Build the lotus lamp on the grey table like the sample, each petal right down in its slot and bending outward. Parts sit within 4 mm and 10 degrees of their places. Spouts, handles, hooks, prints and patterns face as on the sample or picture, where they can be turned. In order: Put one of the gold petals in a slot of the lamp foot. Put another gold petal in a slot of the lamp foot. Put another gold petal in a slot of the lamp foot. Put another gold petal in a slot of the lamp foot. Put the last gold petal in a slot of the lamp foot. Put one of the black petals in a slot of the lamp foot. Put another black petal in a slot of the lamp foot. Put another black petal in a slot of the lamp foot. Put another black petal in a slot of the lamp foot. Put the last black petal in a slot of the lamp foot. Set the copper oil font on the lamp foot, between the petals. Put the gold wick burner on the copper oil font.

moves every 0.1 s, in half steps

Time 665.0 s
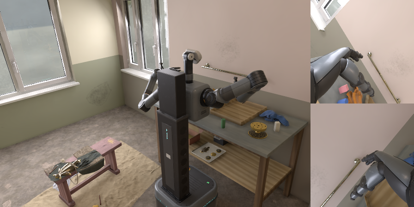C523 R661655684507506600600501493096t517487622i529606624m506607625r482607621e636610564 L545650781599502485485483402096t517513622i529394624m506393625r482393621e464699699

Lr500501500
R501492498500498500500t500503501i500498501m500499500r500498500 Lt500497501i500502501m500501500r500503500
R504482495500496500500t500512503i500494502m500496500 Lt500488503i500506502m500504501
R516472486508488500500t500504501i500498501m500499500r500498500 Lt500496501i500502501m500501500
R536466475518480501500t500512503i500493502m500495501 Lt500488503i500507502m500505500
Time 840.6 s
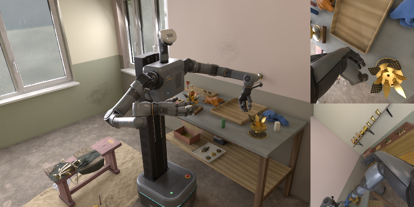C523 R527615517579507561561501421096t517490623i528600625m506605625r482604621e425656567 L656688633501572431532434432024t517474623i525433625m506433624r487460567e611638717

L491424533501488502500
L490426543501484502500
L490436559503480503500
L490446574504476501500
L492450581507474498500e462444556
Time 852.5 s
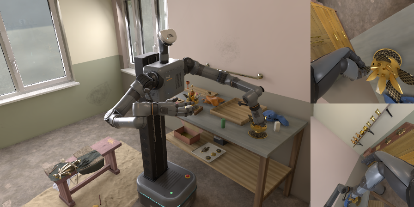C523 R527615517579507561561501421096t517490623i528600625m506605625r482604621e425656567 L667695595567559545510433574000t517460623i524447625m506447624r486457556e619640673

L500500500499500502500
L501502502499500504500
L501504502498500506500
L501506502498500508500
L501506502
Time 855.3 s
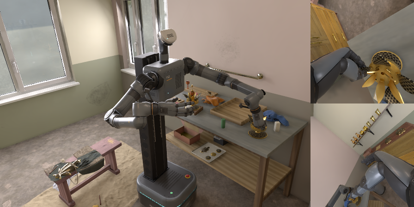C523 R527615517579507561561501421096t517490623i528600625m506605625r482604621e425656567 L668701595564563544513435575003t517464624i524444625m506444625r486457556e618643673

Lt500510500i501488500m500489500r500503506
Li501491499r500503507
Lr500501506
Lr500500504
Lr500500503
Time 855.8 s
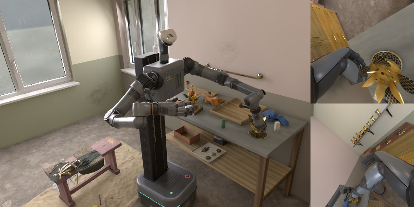C523 R527615517579507561561501421096t517490623i528600625m506605625r482604621e425656567 L668701595564563544513435575023t516473623i525433624m506433625r487460564e618643673

L501496496
L501490490
L500482479
L500472471
L501460467
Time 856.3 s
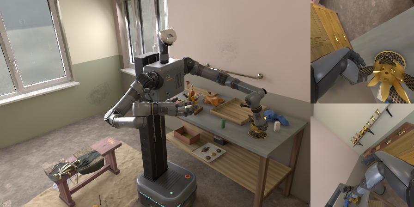C523 R527615517579507561561501421096t517490623i528600625m506605625r482604621e425656567 L668698591564563544513435575024t516473623i525433624m506433625r487460567e618641669

L501448467
L500438479500502500500
L497430495498504501500
L493428517492502506500
L490432537484502512500
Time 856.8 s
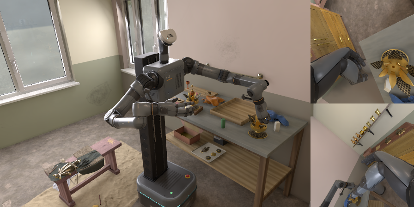C523 R527616517579506561561501421096t517490623i528600625m506605625r482604621e425656567 L667683587564565542515436575024t516473623i525433624m506433625r487460567e620635668

L484446560476502518500
L479460577473502522500
L476464587471502523500
L473464590468504524500
L469460589466506524500
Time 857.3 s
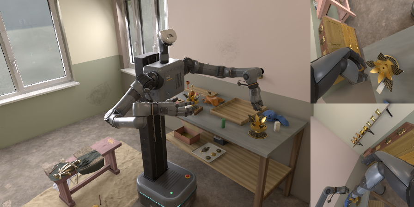C523 R527615517579507561561501421096t517490623i528600625m506605625r482604621e425656567 L660669606551584520528462588024t516473623i525433624m506433625r487460567e620636697

L467456588466506524500
L466452586469506521500e452502605
L464448586472508519500
L459446588475510516500
L457444588476512510500e437508578
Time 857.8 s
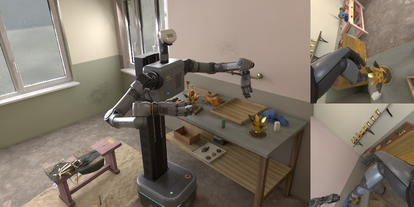C523 R527615517579507561561501421096t517490623i528600625m506605625r482604621e425656567 L650656628536593491539494592024t516473623i525433624m506433625r487460567e606635726

L456446592482512505500e431522568
L455452595485510500500e428530557
L454458599491510495500e427534548
L452466605496512491500e424536541
L451478611502510486500e417536537
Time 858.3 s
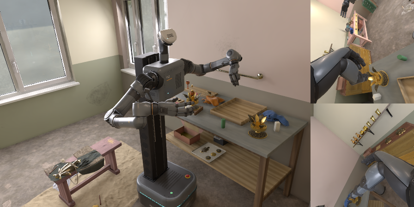C523 R527615517579506561561501421096t517490623i528600625m506605625r482604621e425656567 L637643653536590475550504586024t516473623i525433624m506433625r487460567e586644741

L453490618505508481500e410536531
L456502623511508476500
L458516623515508475500
L459530626518506474500e381522519
L463538627520504474500e369506518
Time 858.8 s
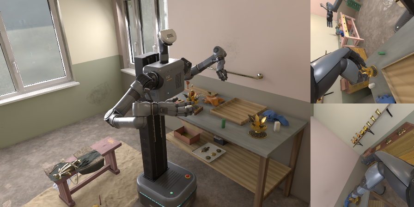C523 R527615517579507561561501421096t517490623i528600625m506605625r482604621e425656567 L625644686554582479555484582024t516473623i525433624m506433625r487460567e558653747

L466544630523504475500e370504504
L469552626523506477500e381510486
L474560624524506480500
L478564625524504482500
L481564623525504484500
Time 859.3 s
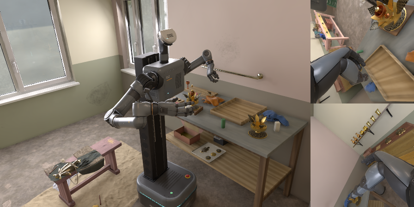C523 R527615517579507561561501421096t517490623i528600625m506605625r482604621e425656567 L618658719570571491553457573024t516473623i525433624m506433625r487460567e527656744

L481568623524506488500
L482570624525506490500
L483572622524508494500e470506479
L485572622523508498500e485506488
L485572620523508500500e492496500
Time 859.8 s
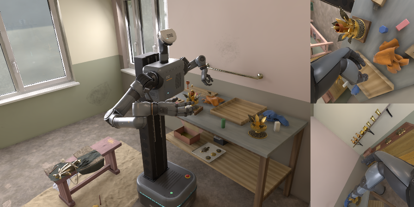C523 R527615517579507561561501421096t517490623i528600625m506605625r482604621e425656567 L614676752575566500554438558024t516473623i525433624m506433625r487460567e516656738

L485572620522508502500
L487570615520510503500
L487574608520510503500
L487576594517508505500
L488568565512506503500
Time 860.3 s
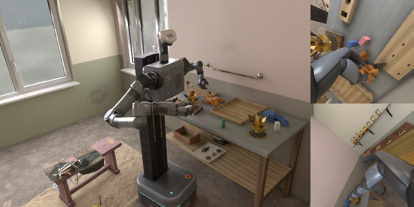C523 R527615517579507561561501421096t517490623i528600625m506605625r482604621e425656567 L610695781574567504560431541024t516473623i525433624m506433625r487460567e518653742

L491556539506504502500
L495540517504502501500
L496528505
hold
L500504500
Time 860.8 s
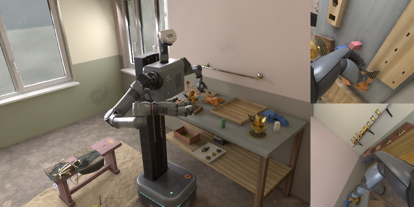C523 R527615517579507561561501421096t517490623i528600625m506605625r482604621e425656567 L609705787574568505562431537024t516473623i525433624m506433625r487460567e520654742

hold
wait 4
L504502501
L510508503
L517514507e520510501
L523520508
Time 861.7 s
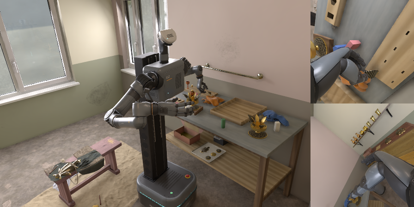C523 R527615517579507561561501421096t517490623i528600625m506605625r482604621e425656567 L611706787574568505561431538024t516473623i525433624m506433625r487460567e522655742

L526524511
L528524512502500501500t500497500i500502500m500503500
L523522508t500495500i500504500m500505500
L517516507m500505500
L511512505t500496500i500504500m500505500
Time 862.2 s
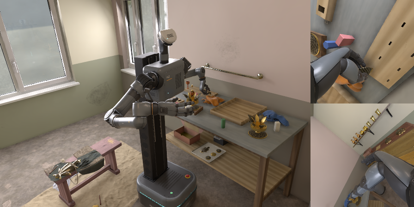C523 R527615517579507561561501421096t517490623i528600625m506605625r482604621e425656567 L618712790573568505562431537016t517470624i525436624m506437625r487460567e529657744

L508506502t500496500i500504500m500505500
Lt500496500i500504500m500505500
Lt500496500i500504500m500505500
Lt500496500i500504500m500505500
Lt500496500i500504500m500505500
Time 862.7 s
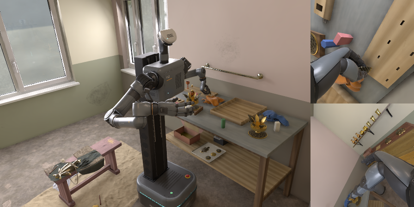C523 R527615517579507561561501421096t517490623i528600625m506605625r482604621e425656567 L619713790573568505562430537006t517465624i525441624m506444625r487460567e530657744

Lt500496500i500504500m500504500
Lt500495500i500505500m500501500
Lt500501500i500505500
L500502500t501494498i500502499m500504498
Lt502484494i500506497m500509495r500500498
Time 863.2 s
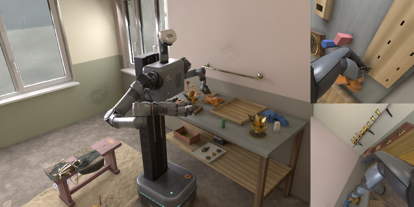C523 R527615517579507561561501421096t517490623i528600625m506605625r482604621e425656567 L618713790573568505562430537000t516463624i524446625m506447625r487460567e530657744

Lt503474489i499509495m500513493r500500497
L500498500t504474488i499510495m500513493
L500494500i499511495r500500497
L499482502t504476489r500500497
L499468502r500500497
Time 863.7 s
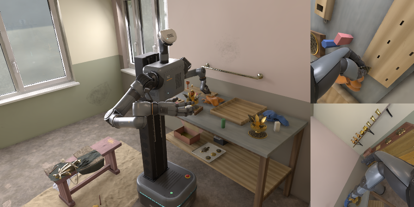C523 R527615517579507561561501421096t517490623i528600625m506605625r482604621e425656567 L619712790573568505562431537000t517460623i524446624m506448625r487460562e530656744

L500448500r500500497
L500428500e493482511
L501408502r500499497e494476513
L502394501
L502390501
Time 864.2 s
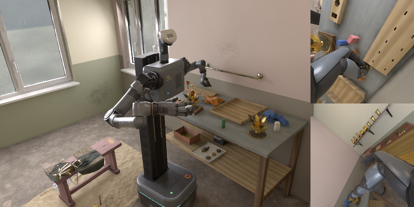C523 R527615517579507561561501421096t517490623i528600625m506605625r482604621e425656567 L619691790573568505562430537000t517460623i524446624m506448625r487459558e528650748

L500402500r500499499
L499422502
L502446501e504486507
L502472501
L502490501
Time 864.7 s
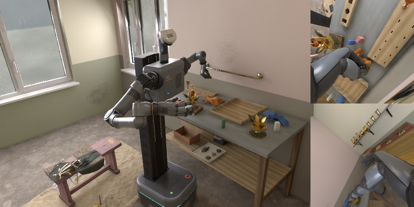C523 R527615517579507561561501421096t517490623i528600625m506605625r482604621e425656567 L619673790573568505562431537000t517460623i524446624m506448625r487458557e529643751

L499498502
hold
hold
B500500497
B500500487
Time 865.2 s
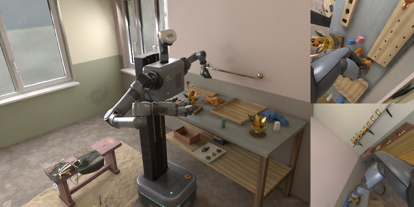C523 R527615517579507560560501420096t517490623i528600625m506605625r482604621e425656568 L619673790573568505562431537000t517460623i524446624m506448625r487458557e529643751

B500500471
R498500499 L501498498 B500500455
L501498496 B500500444
R496500499 L501498496 B500500436
B500500430
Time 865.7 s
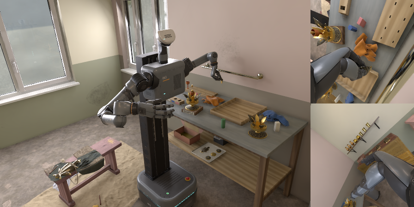C523 R500615514589507544544501410096t517490623i528600625m506605625r482604621e412656581 L643673765573568491568431525000t517460623i524446624m506448625r487458557e545643745

R498500499 L501498498 B500500426
B500500426
B500500429
L500500500 B500500436
B500500446
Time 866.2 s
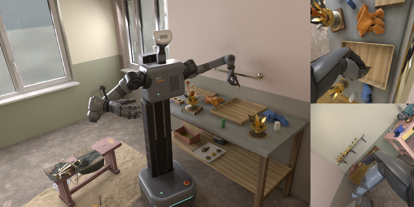C523 R464615519598507520520501402096t517490623i528600625m506605625r482604621e396656607 L667673723568568472572431506000t517460623i524446624m506448625r487458557e568643730

L499500502 B500500458
R502500501 L499498504 B500500471
B500500485
R502500499 L497498503
hold
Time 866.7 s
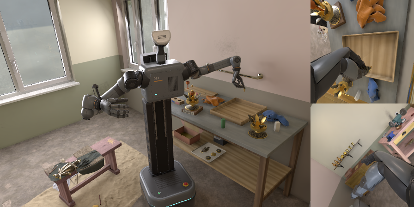C523 R454615522599507512512501401096t517490623i528600625m506605625r482604621e392656617 L672672711566568467572431501000t517460623i524446624m506448625r487458557e574643723

hold
L500500500
hold
hold
L501498498
L503492490494498498500
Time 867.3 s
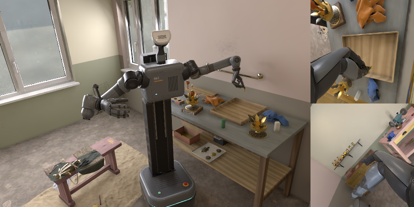C523 R454615522599507512512501401096t517490623i528600625m506605625r482604621e392656617 L672672711566568467572430501000t517460623i524446624m506448625r487458557e574643723

L507486481488496497500
L518472464482492499500
L529460446473490501500
L538446432465488501500
L541436426460486503500
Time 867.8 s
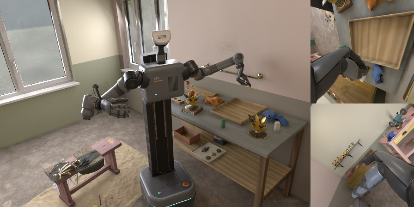C523 R454615522599507512512501401096t517490623i528600625m506605625r482604621e392656617 L679662698569558458571434524000t517460623i524446624m506448625r487458557e581645720

L541430426459488505500e559510466
L541424428457488505500e554500471
L538420432457486507500e545488479
L534420437458486509500
L529418441458488509500t503477490i499512495r500499499
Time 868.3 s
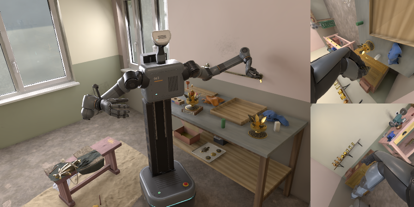C523 R454615522599507512512501401096t517490623i528600625m506605625r482604621e392656617 L689640679571544446570455556000t517460623i524446624m506448625r487458557e595644713

L525416447456488511500
L522416450456490511500
L519416455456490509500
L513416460456492509500
L508418465454494510500
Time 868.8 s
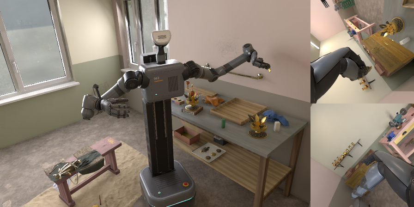C523 R454615522599507512512501401096t517490623i528600625m506605625r482604621e392656617 L694617666573527437567490573000t517460623i524446624m506448625r486457556e605644704

L502422469452494510500e520520464
L499424473452496508500e517526459
L495428480453498506500e513528460
L492434483455500506500e511528461
L491450489464500504500
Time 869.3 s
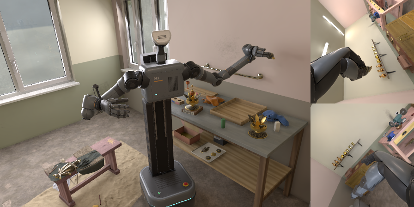C523 R454615522599507512512501401096t517490623i528600625m506605625r482604621e392656617 L693597660573504431565527571000t517460623i524446624m506448625r486457556e610650694

L491466493474500503500
L497482497485500500500
hold
hold
hold
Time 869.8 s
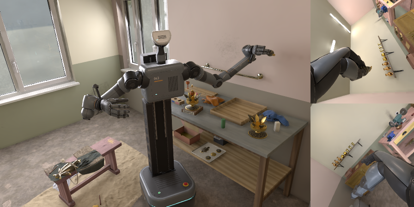C523 R454615522599507512512501401096t517490623i528600625m506605625r482604621e392656617 L692594660573498431565533568000t517460623i524446624m506448625r486457556e610653691

L494488500489502501500
L487476501477504502500
L481462501462506502500
L476452504450510501500
L471454507444514499500
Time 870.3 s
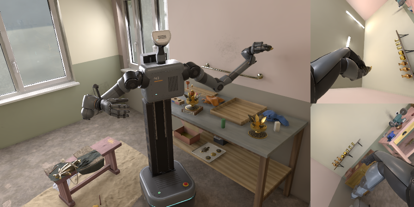C523 R454615522599507512512501401096t517490623i528600625m506605625r482604621e392656617 L687585661568477431568553550000t517460623i524446624m506448625r486457556e611658684

L468462510445516497500e505534421
L466470518443518495500
L467480522444522491500
L468490526447524490500
L467496530447528488500
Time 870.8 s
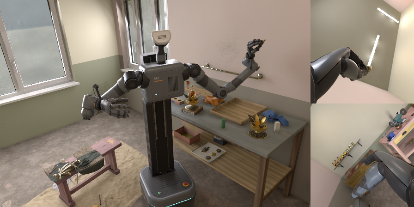C523 R454615522599507512512501401096t517490623i528600625m506605625r482604621e392656617 L678578667553440440578563505000t517460623i524446624m506448625r486457556e611665663

L468506533448530486500
L470516535448532484500e503496422
L471524538451532480500e506488427
L475532537454534479500e505484437
L477542537456536478500e505484443
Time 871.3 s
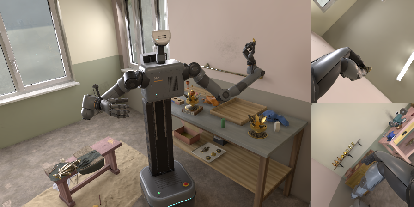C523 R454615522599507512512501401096t517490623i528600625m506605625r482604621e392656617 L669584678524410463580540455000t517460623i524446624m506448625r486457556e612664643

L482550536457536476500
L487556534457536474500
L489560532458536472500
L493568527460536470500
L496572524461534468500
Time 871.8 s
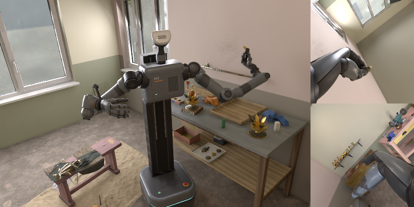C523 R454615522599507512512501401096t517490623i528600625m506605625r482604621e392657617 L665601688491400498564496423000t517460623i524446624m506448625r486457556e613659631

L502576517461534468500e503472459
L506578510463534469500e500472461
L510584503462534467500e498474462
L513588497462530467500e497476464
L518588486462528465500e499474465
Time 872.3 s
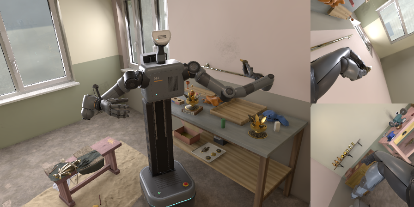C523 R454616522599507512512501401096t517490623i528600625m506605625r482604621e392656617 L667625691467414538531452418000t517460623i524446624m506448625r486457556e613652621

L521588477460528464500e497472464
L524588467458526464500
L524586459458522464500
L526582449458520464500
L530578438456518463500
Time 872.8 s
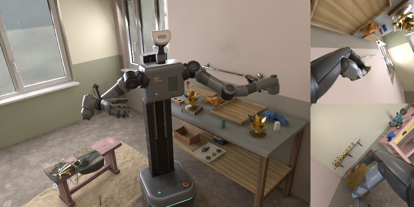C523 R454615522599507512512501401096t517490623i528600625m506605625r482604621e392656617 L673651680455450574492420441000t517460623i524446624m506448625r486457556e611645612

L531574426454514464500
L532568415454512464500
L532562405454508464500e496456470
L530552398451506468500
L530542390450504470500
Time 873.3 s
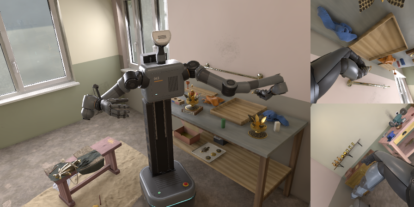C523 R454615522599507512512501401096t517490623i528600625m506605625r482604621e392657617 L682670655453502588460410481000t517460623i524446624m506448625r486457556e610635604

L528534385450502470500
L526524383450498472500
L525514380449496474500
L521506377450496478500
L516502382453494481500
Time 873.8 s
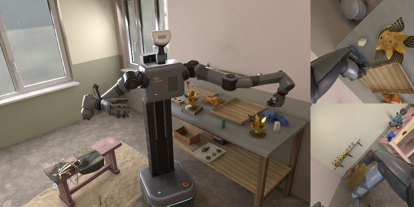C523 R454615522599507512512501401096t517490623i528600625m506605625r482604621e392656617 L689677622457552574439423518000t517460623i524446624m506448625r486457556e609624599

L506506396459492484500e490464485
L496518418466494487500
L483540448477496492500
L476558475487496494500
L477564492492498498500
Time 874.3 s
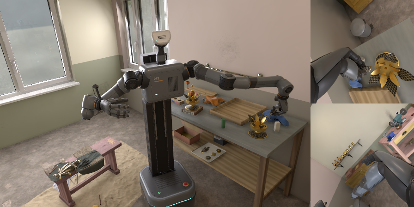C523 R454615522599507512512501401096t517490623i528600625m506605625r482604621e392657617 L686687604460571558431435532000t517460623i524446624m506448625r486457556e603621594

L483558502
L488540505t502477490
L495522503
hold
hold
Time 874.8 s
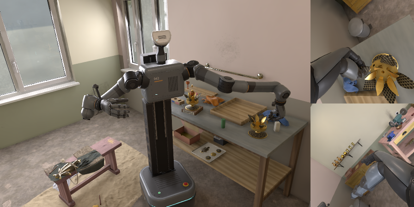C523 R454615522599507512512501401096t517490623i528600625m506605625r482604621e392657617 L684695605459571557431435532000t516460623i524446624m506448625r486457556e602625593

hold
hold
hold
hold
L499498502
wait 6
L500500500
L499504498499502504500
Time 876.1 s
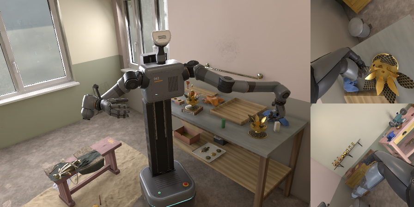C523 R454615522599507512512501401096t517490623i528600625m506605625r482604621e392657617 L684695605459571557431435532000t516460623i524446624m506448625r486457556e602625593

L497508497498502506500
L494508498498502508500
L494508498498502508500
L495508496496502505500
L497508497497502503500
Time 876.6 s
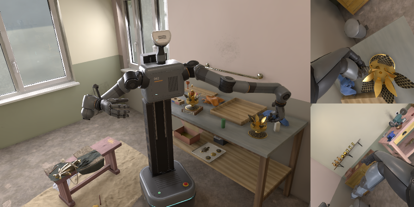C523 R454615522599507512512501401096t517490623i528600625m506605625r482604621e392657617 L683697604456570556436432535000t516460623i524446624m506448625r486457556e603626595

L498506501499500502500
L499506502
L499508502
L499510502
L500510500
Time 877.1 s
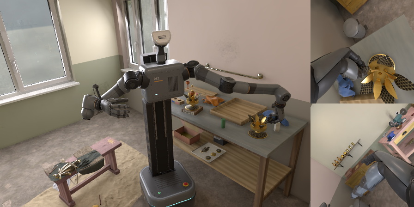C523 R454615522599507512512501401096t517490623i528600625m506605625r482604621e392657617 L683700605456570556436431535000t516460623i524446624m506448625r486457556e604627595

L501510498
L500508500
L500510500
L500510500
L500508500
